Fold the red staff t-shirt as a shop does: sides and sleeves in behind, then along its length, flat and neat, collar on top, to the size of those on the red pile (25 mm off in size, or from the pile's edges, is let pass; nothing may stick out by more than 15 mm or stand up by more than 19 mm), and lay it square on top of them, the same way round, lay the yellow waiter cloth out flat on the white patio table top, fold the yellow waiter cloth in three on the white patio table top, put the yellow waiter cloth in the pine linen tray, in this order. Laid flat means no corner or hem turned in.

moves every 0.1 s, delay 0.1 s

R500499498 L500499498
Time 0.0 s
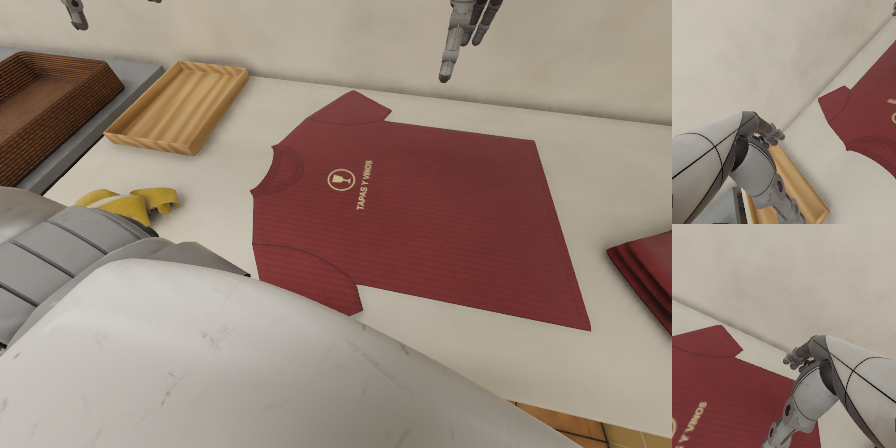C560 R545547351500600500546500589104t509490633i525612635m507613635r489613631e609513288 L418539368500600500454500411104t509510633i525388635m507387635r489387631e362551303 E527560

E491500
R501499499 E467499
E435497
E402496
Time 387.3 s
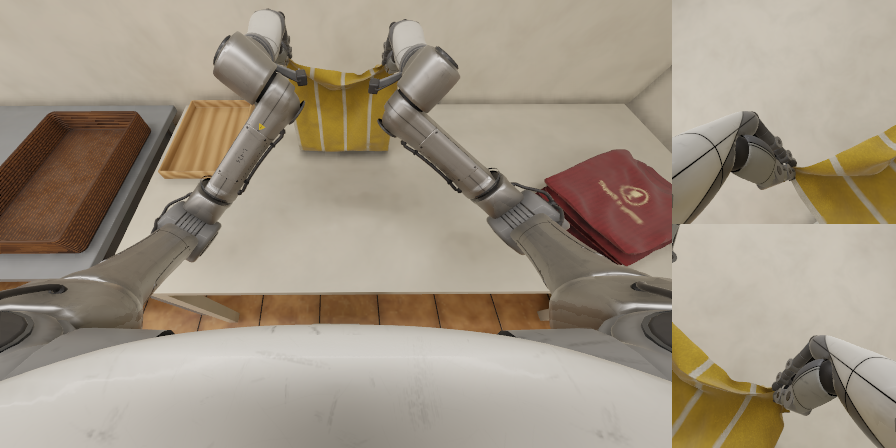C561 R533582403497576565496435576000t517543634i525555636m507554636r489551632e596607306 L471577402504576565496565424000t517458635i526447635m506447636r489449631e422616305 E500560

R500515480496500500500t502521491 L500514479495500500500t503475490
R500515480495501500500t502521491 L500515479496500500500t503475490
R499515480495500500500t502521491e503506492 L500516479496500501500t503475490
R499515481496500500500t502521491e504506491 L499516480495500501500t503475490
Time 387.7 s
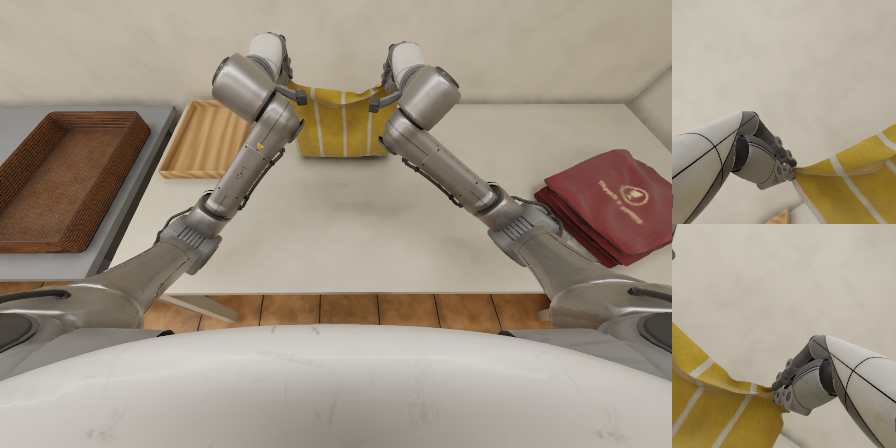C561 R533589394497580560496440580000t517543634i525555636m507554636r489551632e597611301 L471584393504580560496560420000t517458635i526447635m506447636r489449631e421621300 E500560

R500516481496500499500t502521492 L500516480495500500500t503475490
R500515481495500499500t502521492 L500517481495500500500t503475490
R500516482495500500500t502521492 L500517481495500500500t503475490
R499516482495500500500t502521491 L500517481495500500500t503475490
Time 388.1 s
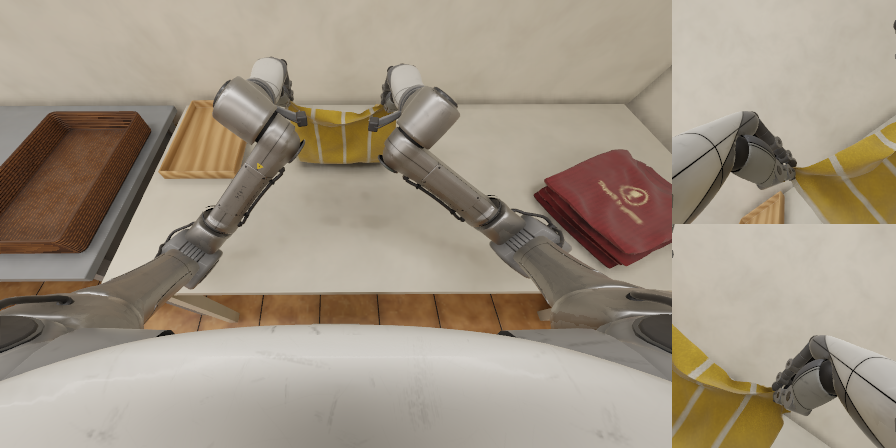C561 R533596386498584554496446584000t517543634i525555636m507555636r489551632e598615297 L471592384503584554495554416000t517458635i526447636m506447636r489449631e421626294 E500560

R499517482495500500500t502521491 L499518481495500501500t503475490e496507488
R499517483495500499500t502521491 L499517482496500501500t503475490e495507488
R500517483495500499500t502521491 L499518482495500500500t503475490
R500517483495500500500t502521491 L500519482495500500500t503475490
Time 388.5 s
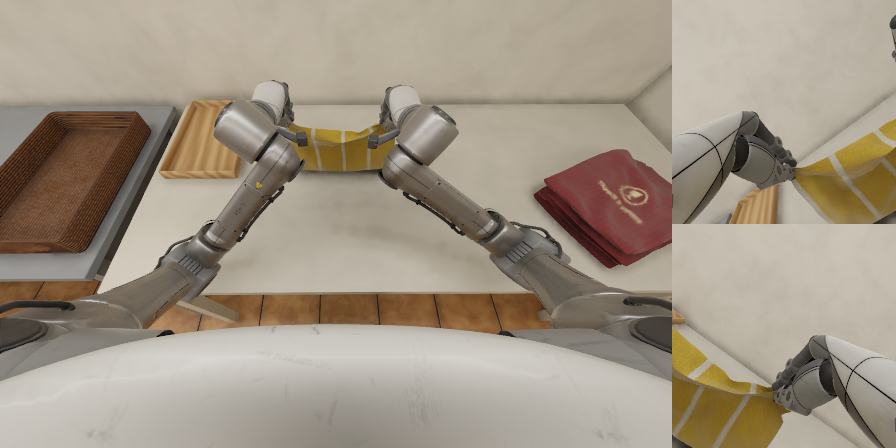C561 R533604379498588548496452587000t517543634i525555636m507555636r489551632e599619292 L471600377503587549495549413000t517458635i526446636m506447636r489449631e420629288 E500560

R500518483495500500500t502521491 L501518483495500500500t503475490
R500518484495500500500t502520491e503505490 L500518483494500501500t503475490
R500518484494500499500t502520491e503504491 L500519483494500501500t503475490
R500518485494500499500t502521492e501505492 L500520484494500500500t503475490
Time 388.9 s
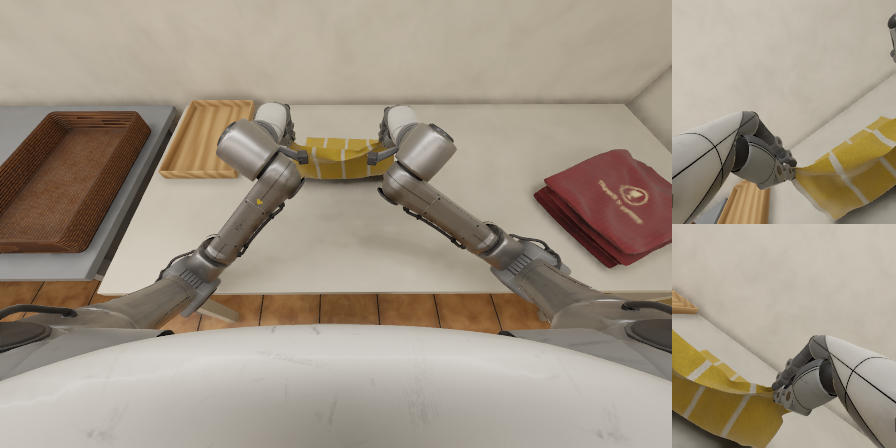C561 R533613372498591542496458591000t517543634i525555636m507554636r489551632e600622287 L471609369502591542495542409000t517458635i526446636m506447636r489449631e420633281 E500560

R499518485494500500500t502521492e500506491 L500520484494500500500t503475490
R499518485494500500500t502521492e500505491 L500520484494500500500t503475490
R499518485494500499500t502521492e500505492 L500519484494500500500t503475490
R500519486493500499500t502520492e500505492 L500520485493500501500t503475490
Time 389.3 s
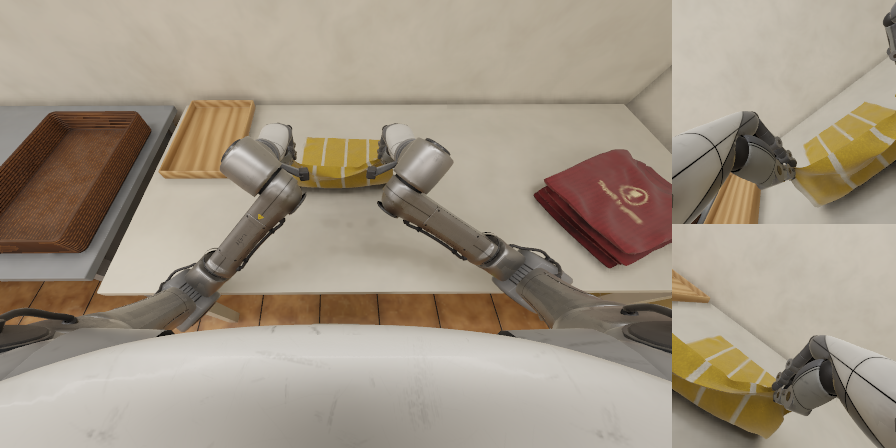C561 R533621365498594533495467594000t517543634i525555636m507555636r489551632e600625282 L471618362502594533495534406000t517458635i526446636m506447636r489449631e420636275 E500560

R500518487493500500500t502520491e500504492 L500520486493500501500t503475490
R500517488494500500500t502520491 L500518487494500500500t503475490
R500515489495500499500t502520491 L499515489495500500500t503475490
R500510492496500499500t502520492 L499511492496500500500t503475490
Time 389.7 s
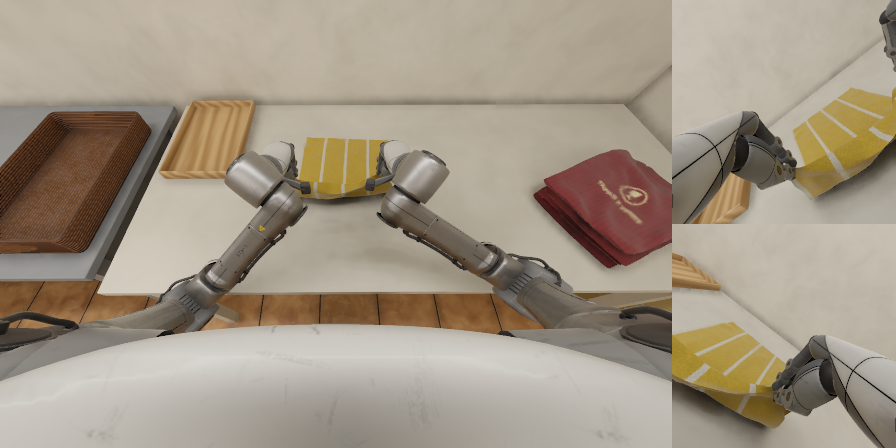C561 R533630360499597524495476597000t517543634i525555636m507555636r489551632e600627279 L471627356501597525495525403000t517458635i526446636m506447636r489449631e419638270 E500560

R500506495497500500500t502521492 L500507495497500500500t503475490
Rt502521492 L500503497t503475490
R500500499t502521492 Lt503475490
Rt502520492 Lt503475490
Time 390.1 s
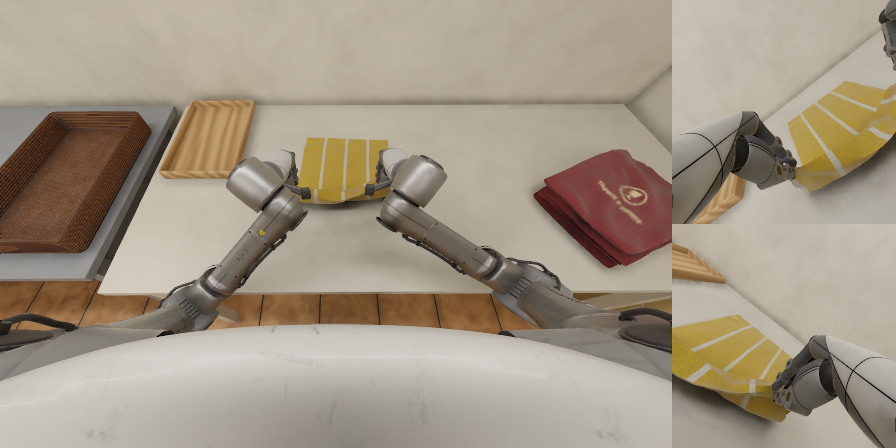C561 R533632358499598521495479598000t517544634i525555636m507555636r489551632e600627278 L471630354501598521495521402000t517458635i526446636m506447636r489449631e420638269 E500560

Rt502520492 Lt503475490
Rt502520492 Lt503475490
Rt502520492 Lt503475490
R500500498t502520492 L500500498t503475490
R499501497t502520492 L500501497499500500500t503475490
R499502495499501500500t502520492 L500503495t503475490
R499504493497501500500t502520492 L499506493498500500500t503475490
R499506491497501500500t502520492 L499508491497500500500t503475490
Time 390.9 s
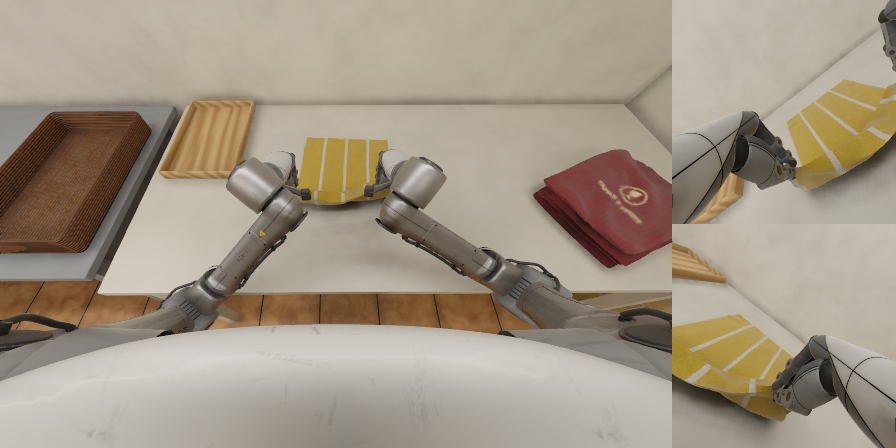C561 R533633357499598520496480598000t517544634i525555636m507555636r489551632e600628277 L471631353501598520495520402000t517458635i526446636m506447636r489449631e419639267 E500560

R498508489497502499500t502520492 L499509490496500501500t503475490
R498509488496502499500t502520492 L499510489496500501500t503475490
R498509487496501500500t502520492 L498511488496500500500t503475490
R499509487496501500500t502520492 L498511488496500500500t503475490
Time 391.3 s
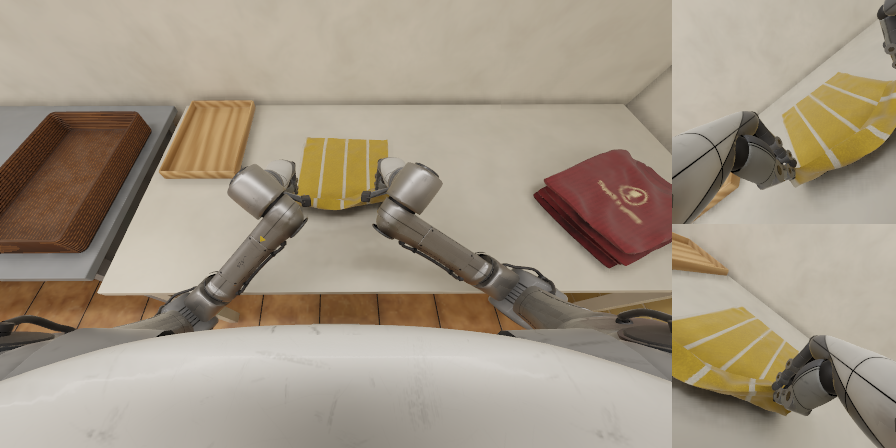C561 R532637352500599514498486599000t517544634i525555636m507555636r489551632e598630274 L470636349500599514495514401000t517458635i526446636m506447636r489449631e419640264 E500560

R499509487495502500500t502520492 L498511488496500500500t503475490e495501493
R498509488495502500500t502520492 L499511488495500500500t503475490
R498510488496501500500t502520492 L498511488495500500500t503475490
R499509487496501500500t502520492e500502495 L498510488496500500500t503475490
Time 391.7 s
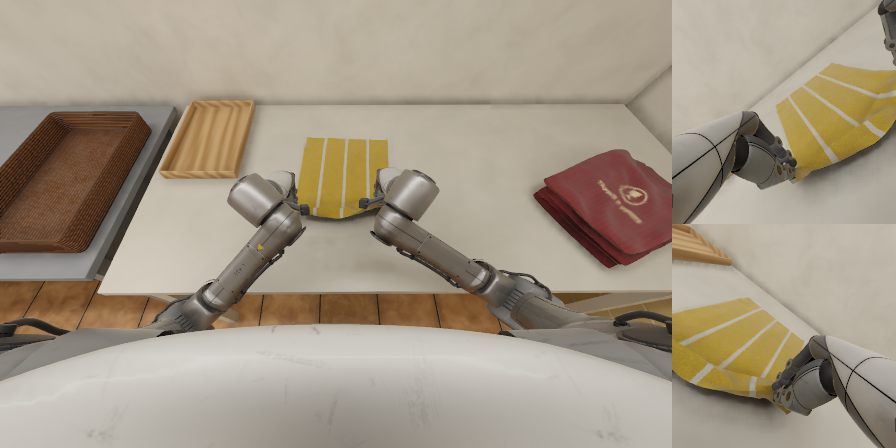C561 R532641347500600508500492600000t517544634i525555636m507555636r489551632e597632271 L470641343501600507494507400000t517457635i526446636m506447636r489449631e418641260 E500560

R499508486495502500500t502520492 L498509487496500501500t503475490
R499508487495502500500t502520492 L499509487495500501500t503475490
R498509487496501500500t502520492 L499510487495500500500t503475490
R498510488496501500500t502520492 L498511488496501500500t503475490
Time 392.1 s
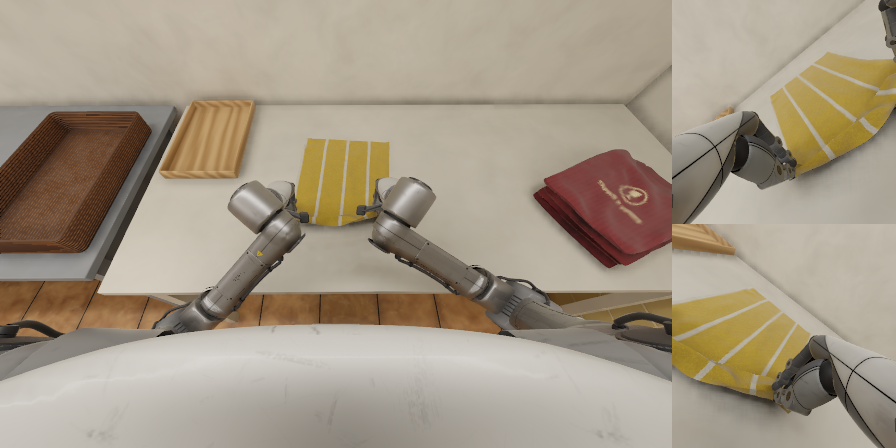C561 R531646341500600501503499600000t517544634i525555636m507555636r489551632e596633269 L469646338500600501494501400000t517457635i526446636m506447636r489449631e418641256 E500560

R499511489495502500500t502520492 L498511489496501500500t503476490
R499511490496502500500t502520492 L499511490496500500500t503476490
R499511492497501500500t502520492 L499511492496500500500t503476490
R500509494498501500500t502520492 L499510494t503476490
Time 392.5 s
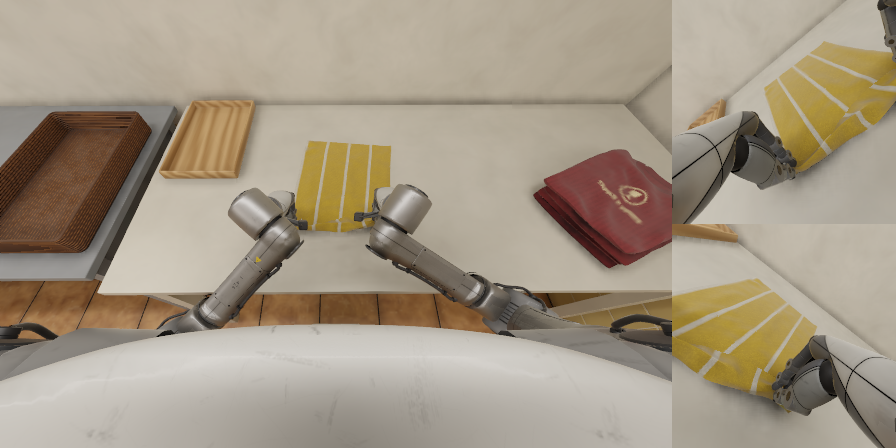C561 R531651336500600495505505600000t517544634i525555636m507555636r489551632e595635265 L468651333500600495494495400000t517457635i526446636m506447636r489449631e417642252 E500560

R500506497498501500500t502520492 L500506497499500501500t503476490
R500503498t502520492 L500503498t503476490
Rt502520492 Lt503476490
Rt502520492 Lt503476490
